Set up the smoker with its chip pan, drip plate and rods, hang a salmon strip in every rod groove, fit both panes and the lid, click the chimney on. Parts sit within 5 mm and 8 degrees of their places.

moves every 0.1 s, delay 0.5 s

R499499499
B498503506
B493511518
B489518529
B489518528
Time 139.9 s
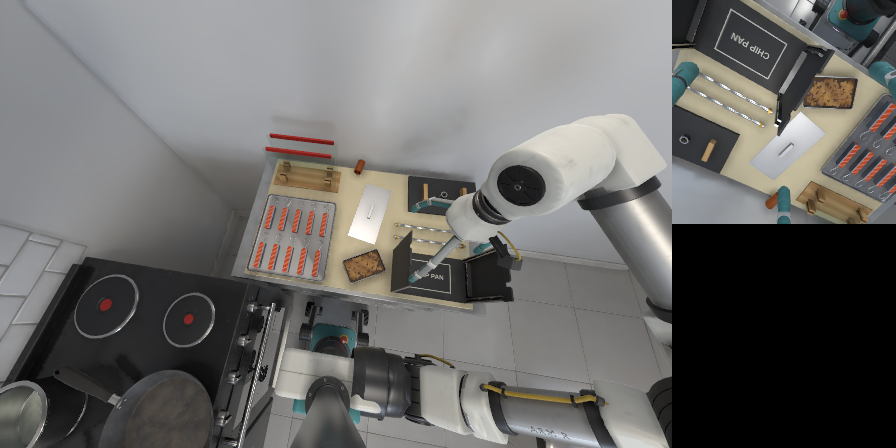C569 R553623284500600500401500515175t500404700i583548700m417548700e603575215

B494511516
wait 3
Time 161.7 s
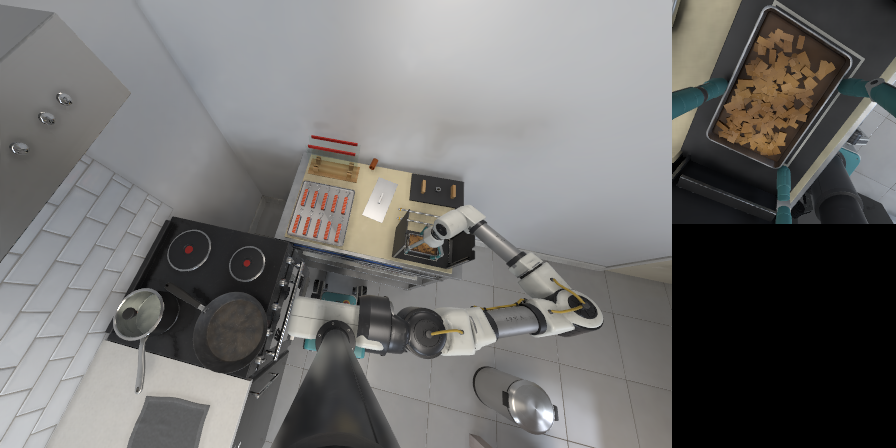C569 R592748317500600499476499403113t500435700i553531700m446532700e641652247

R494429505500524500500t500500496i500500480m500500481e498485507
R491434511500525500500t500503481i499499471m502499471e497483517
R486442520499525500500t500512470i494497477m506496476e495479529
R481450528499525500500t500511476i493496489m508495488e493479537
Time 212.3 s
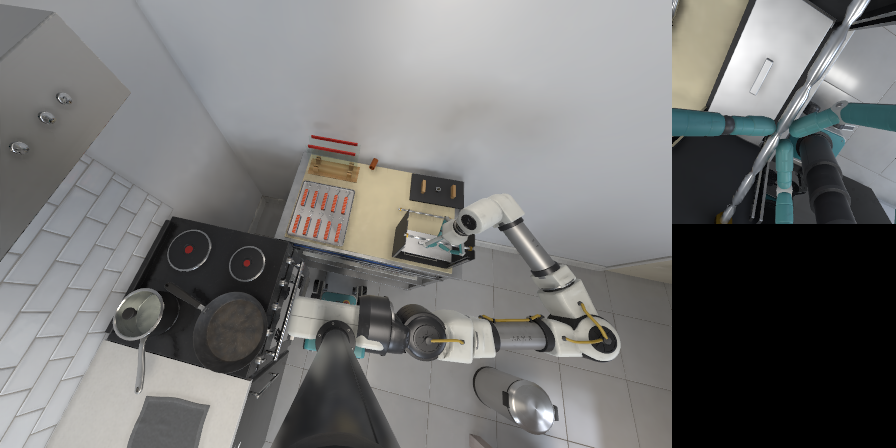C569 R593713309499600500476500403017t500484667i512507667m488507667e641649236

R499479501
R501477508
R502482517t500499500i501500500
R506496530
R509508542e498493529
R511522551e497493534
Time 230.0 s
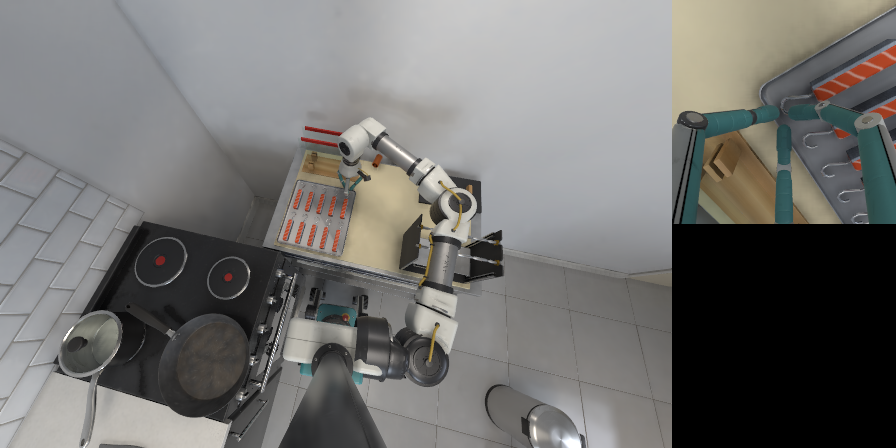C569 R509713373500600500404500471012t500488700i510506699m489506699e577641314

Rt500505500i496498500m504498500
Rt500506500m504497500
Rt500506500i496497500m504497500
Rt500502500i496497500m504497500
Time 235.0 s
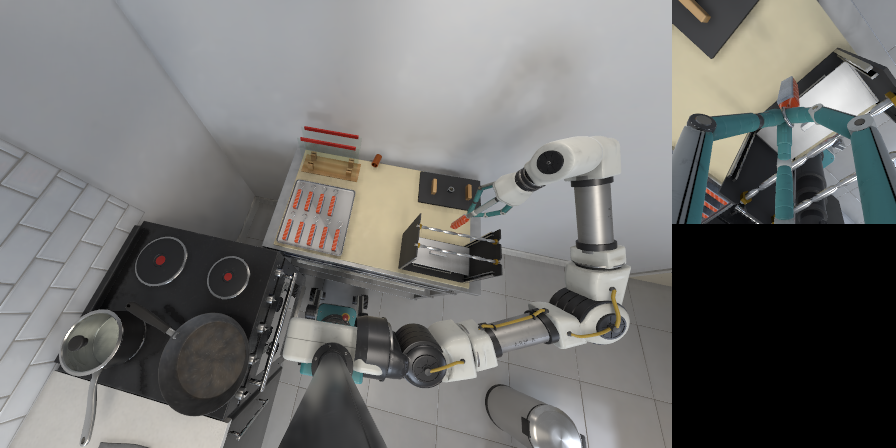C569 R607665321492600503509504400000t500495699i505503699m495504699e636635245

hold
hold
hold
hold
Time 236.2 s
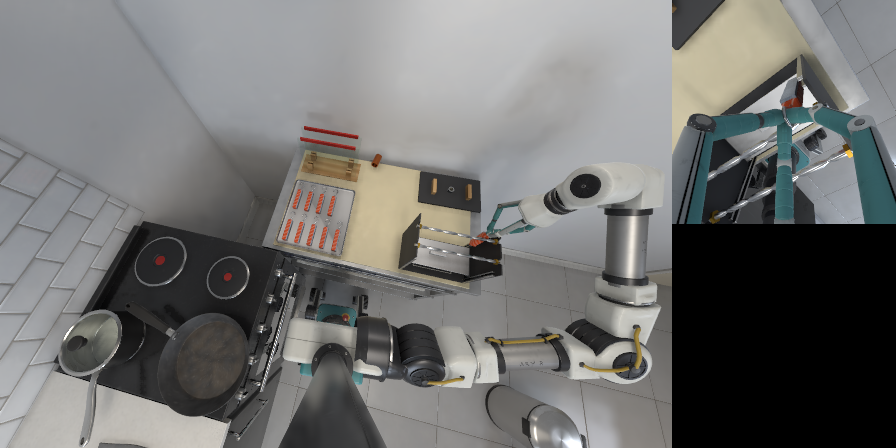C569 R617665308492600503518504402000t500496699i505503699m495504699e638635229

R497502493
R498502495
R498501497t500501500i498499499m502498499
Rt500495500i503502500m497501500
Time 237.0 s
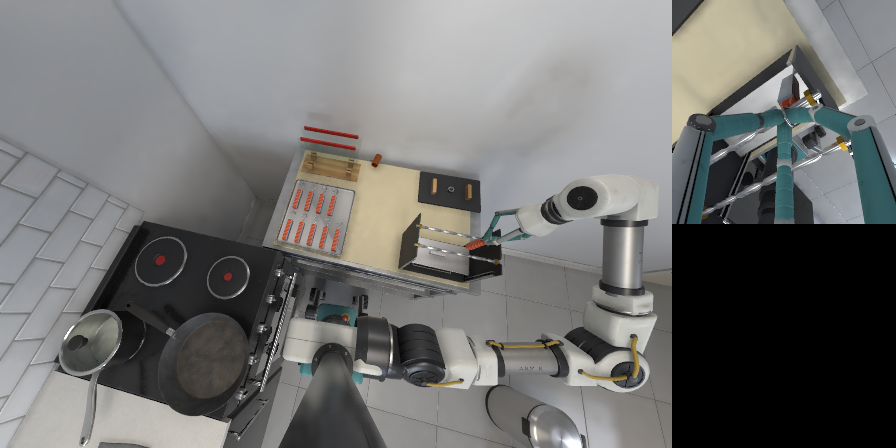C569 R616668303491600503519504402000t500495699i505503699m495504699e638638225

hold
hold
Ri502501500
hold
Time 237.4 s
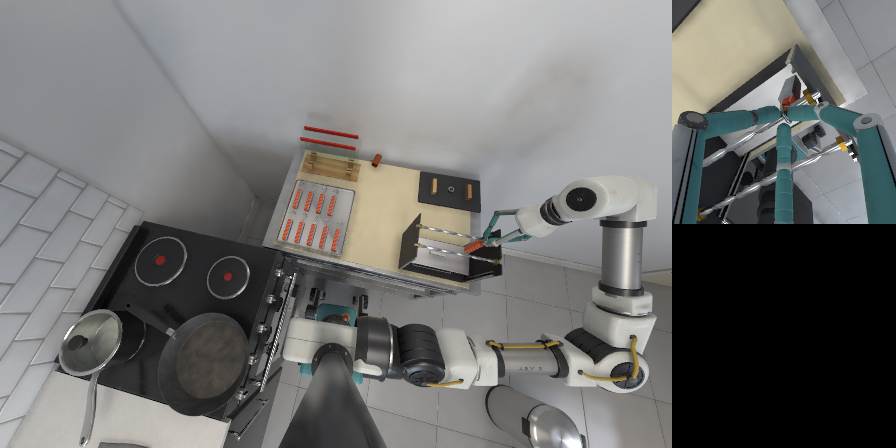C569 R616668302491600503519504402011t500488699i510506699m490506699e638639224

hold
R499499499501500500500
R499497499
R497488500501500499500e499494498
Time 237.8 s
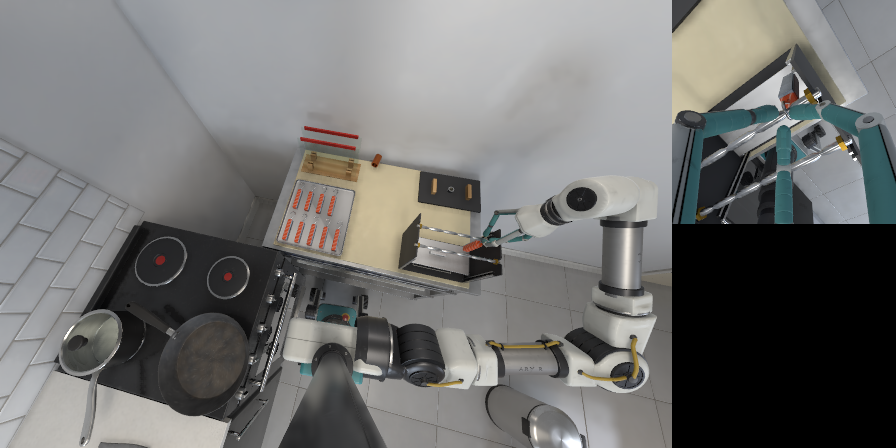C569 R616668302491600503519504402014t500487699i511506700m488507700e638639225

R494479502501501499500m501500499e497482502
R484476508500505499500t500504499i494497498m506497498e496476508
R471479515500510499500t500500501i499499500m501500500e495475517
R456485525499515499500t500502499i496498499m503498499e494475527
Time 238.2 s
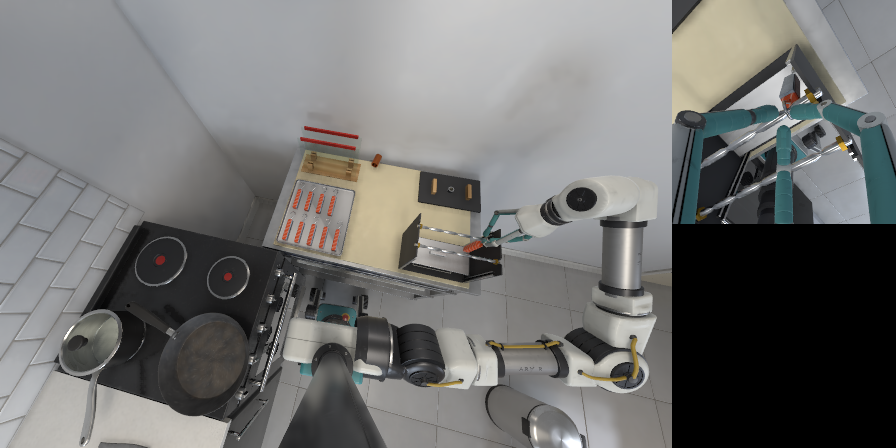C569 R616668302491600503519505402014t500487699i512507699m488507700e638639224

R444489532499518499500t500498501i502501501m497501501e491471535
R436494537499519499500t500499500e487467541
R433498538499520500500e484466542
R432505539499521500500e482468542
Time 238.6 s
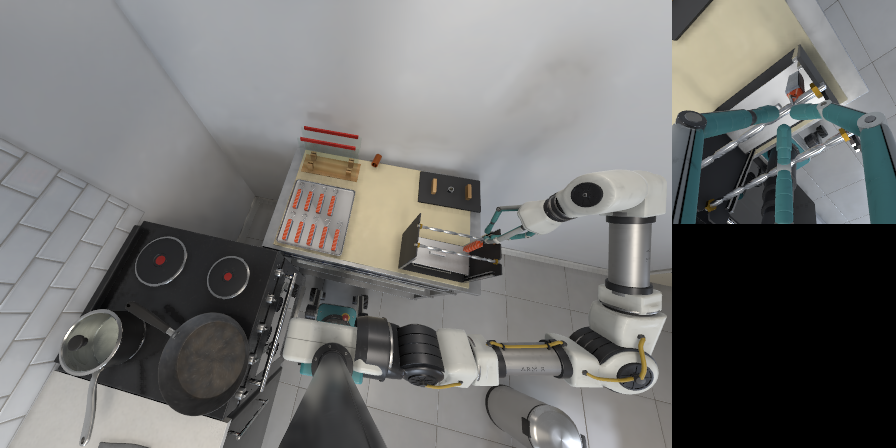C569 R614663304492600504516505401009t500489699i510506699m491505698e638634225

R433510538499522500500e479470544
R434516538499523500500e477473545
R435520537500523500500e475477546
R436524537500522500500e472479547
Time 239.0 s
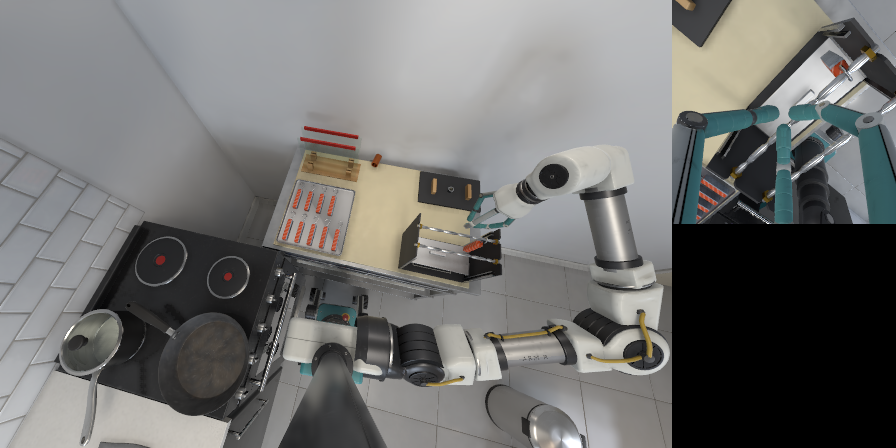C569 R598660314494600504498504400012t500488699i511506699m489506699e635625235

R437527536500522500500
R437528536500522500500
R437528536499522500500
R437529535499521500500
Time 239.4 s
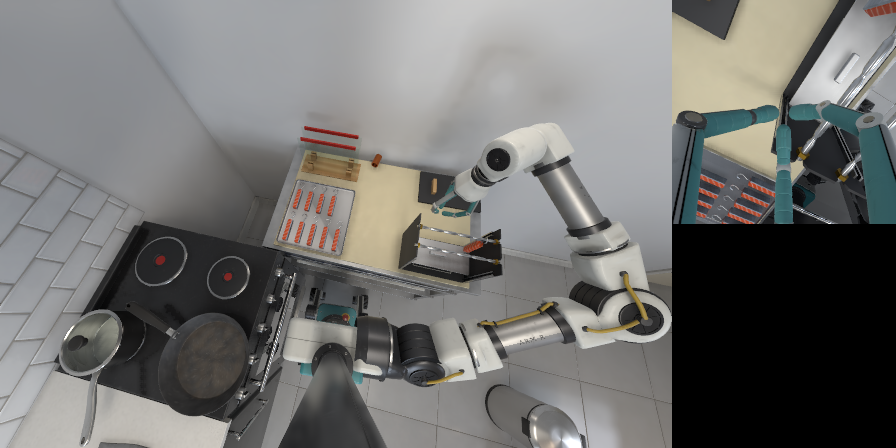C569 R578663326496600503474502403013t500487699i511506699m489506699e628614250

R437529535499521500500e456493551
R437529536500521500500e452494549
R438529536500522499500e449497548
R438529536500522499500
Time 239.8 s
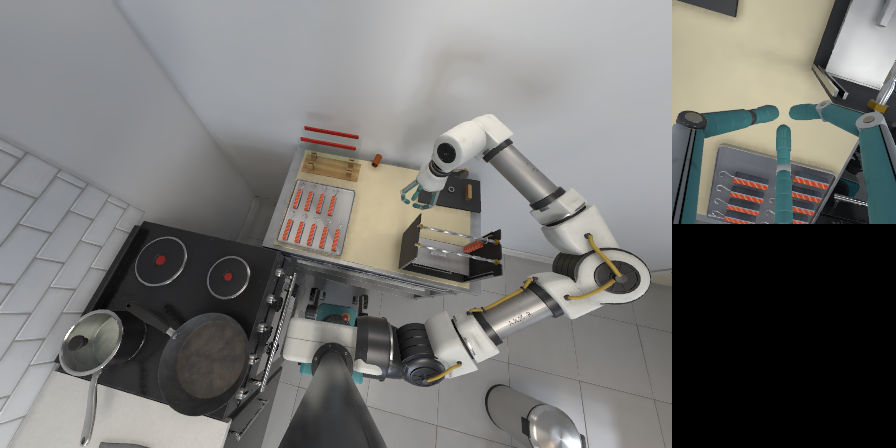C569 R559672338497600503452501412013t500487699i511506699m489506699e619607265

R438529536500521499500
R437529536500521500500
R437530535500521500500
R438530535500521500500
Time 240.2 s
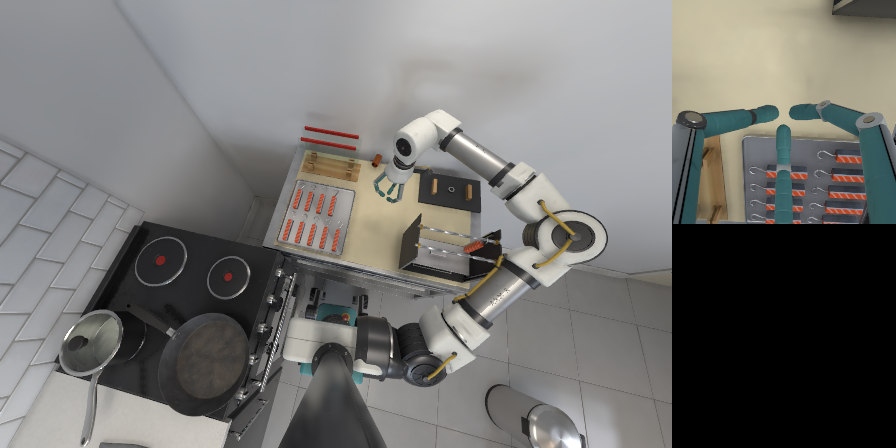C569 R540681349498600502434500425013t500487699i511506699m489506699e605603282

R439530535500521500500
R443532533500520500500
R450535529500518500500
R463535520500513500500
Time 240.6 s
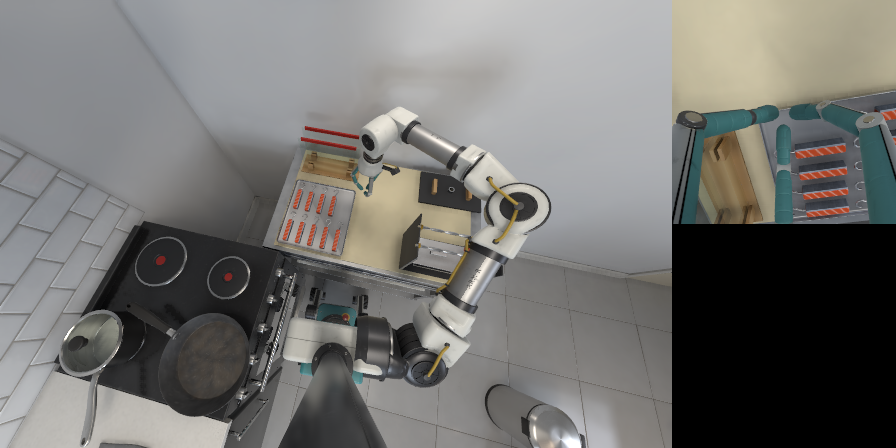C569 R522691361500600501418501443013t500487699i511506699m489506699e587604297

R478532511
R490522504
hold
hold
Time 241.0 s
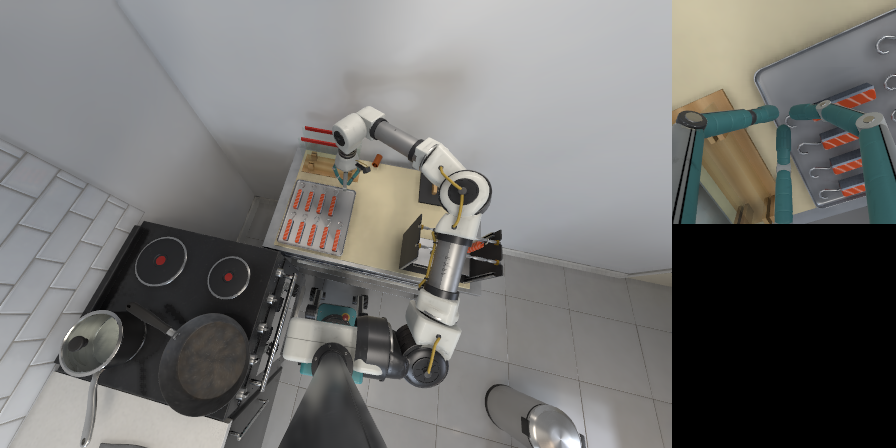C569 R504701372501600500407501462013t500487699i511506699m489506699e568611308

hold
hold
R500509499e499503501
R500518498501501500500
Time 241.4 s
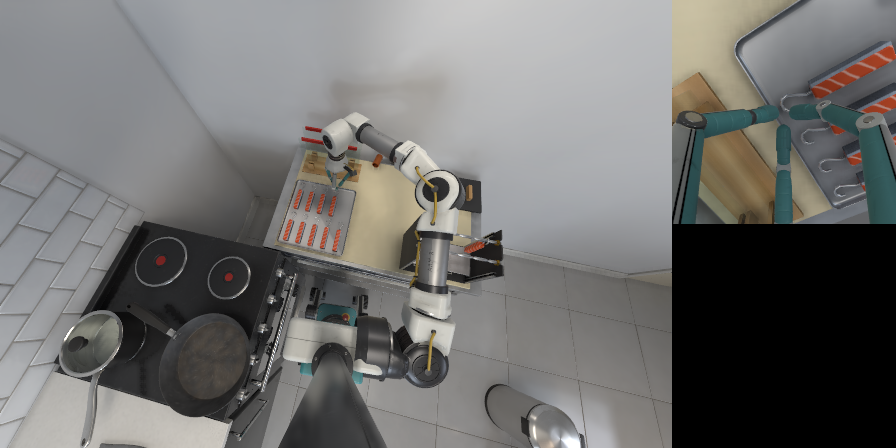C569 R497710375501600499404501471013t500487699i511506699m489506699e559618313

R500524498
R500522499
R500516499
hold
hold
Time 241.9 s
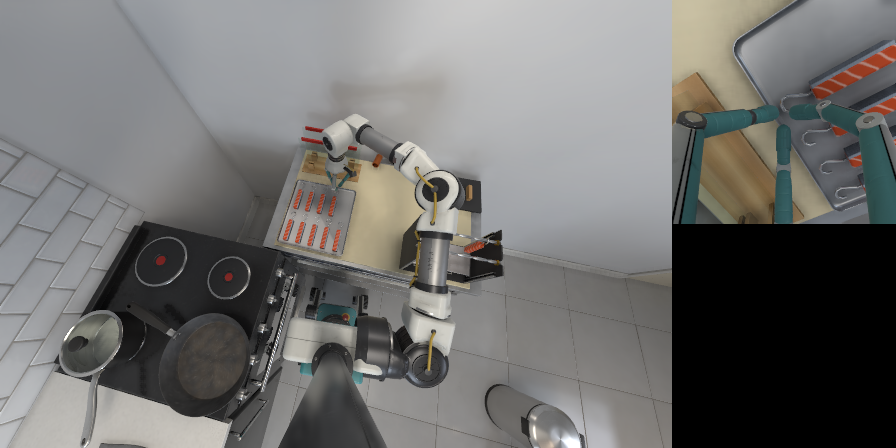C569 R497711376501600500404500471013t500487699i511506699m489506699e559618314

Rt500502500i498499500m502499500
Rt500505500i496498500m504498500
hold
Rt500505500i496497500m504498500
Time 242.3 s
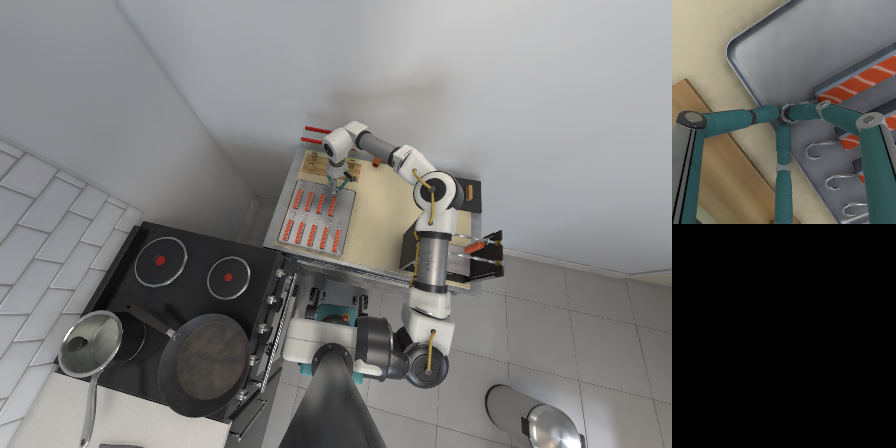C569 R497718375501600500404501471013t500487699i511506699m489506699e558620314

Rt500505500i496497500m504498500
Rt500501500i500499500m504497500
Rt500503498i496497498m504498498
Rt500505497i493496496m506496496
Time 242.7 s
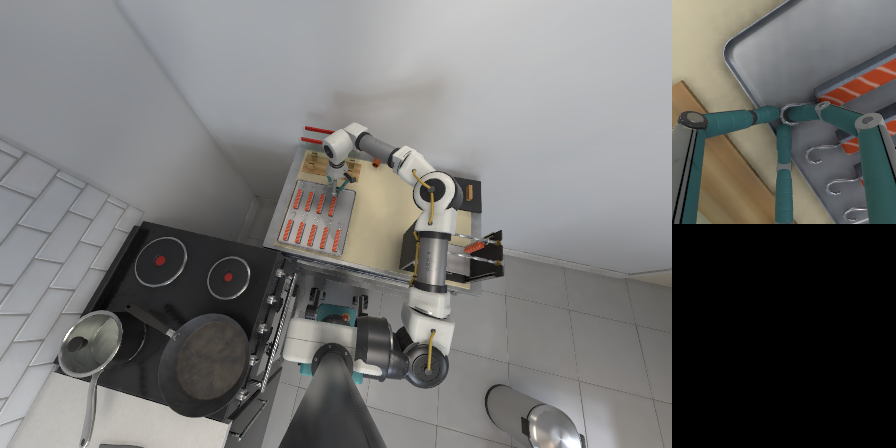C569 R497719375501600500404501471009t500489699i509506699m491505699e558621314

Ri493496497
Rt500505499i494497498m505496498
hold
hold
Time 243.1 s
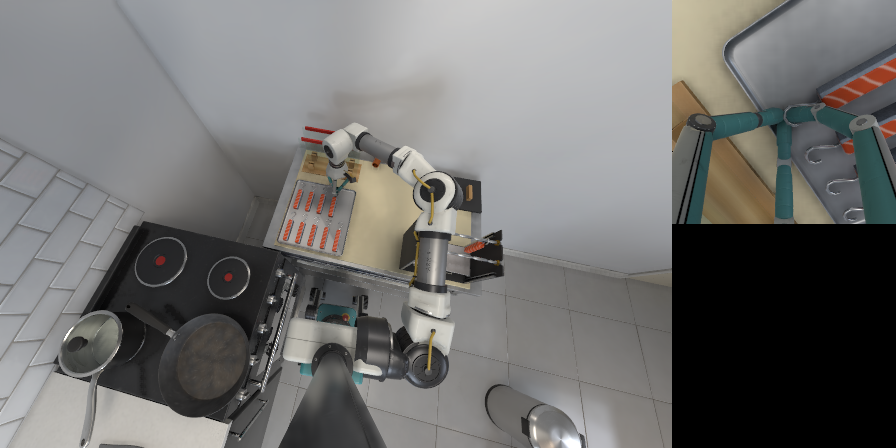C569 R497719375500600501404501471002t500493700i507504700m494503700e558621315

Ri497497499
Ri496497499m505496498
hold
R498498499t500505498
R498493498i496497498
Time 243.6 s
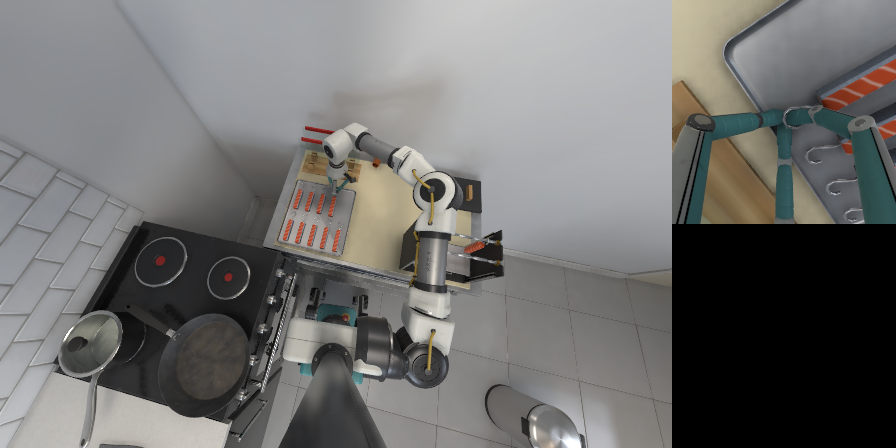C569 R497719375501600501404501471000t500495699i503503698m496503699e558621314

R498486496
R498477494
R497468490
R496457485
R495449480
R493443474500499500500m506496498
R493440469500497500500
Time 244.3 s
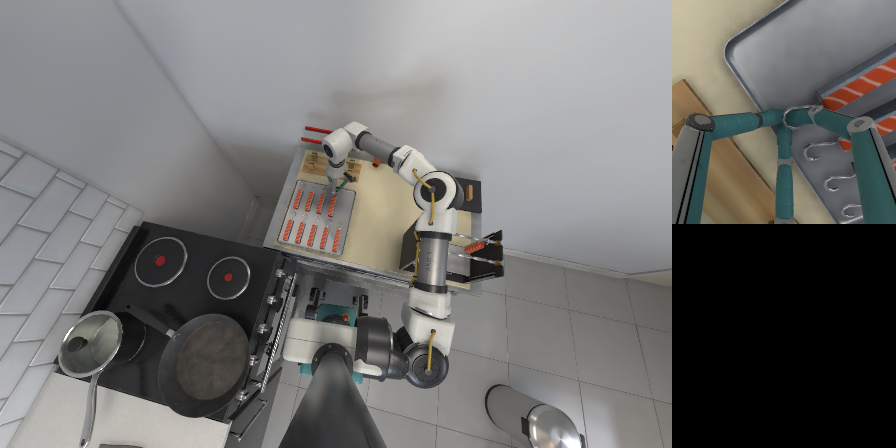C569 R497717375501600501404501471000t500494699i503503699m496503699e559620314

R495449470500495500500
R497466478
hold
R499494496499499500500
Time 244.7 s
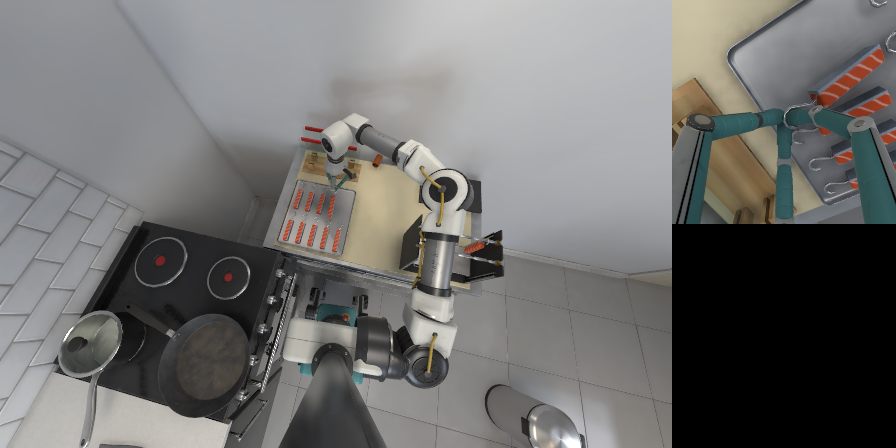C569 R496704370500600501404501471000t500495699i503503699m495503699e560613311

Rt500504499i496497498m504497498
hold
hold
Rm505497498
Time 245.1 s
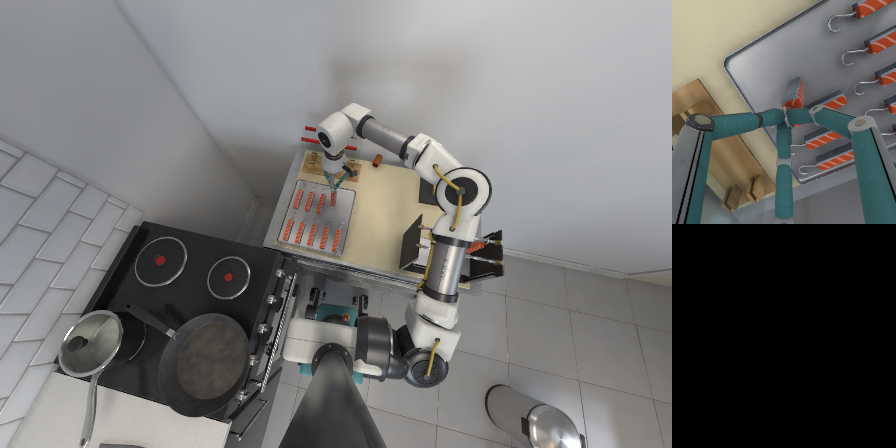C569 R495690363500600501405501467000t500495699i504503699m495503699e563604306

hold
R503491492501497500500
R509480484501492500500
R515470476501488500500
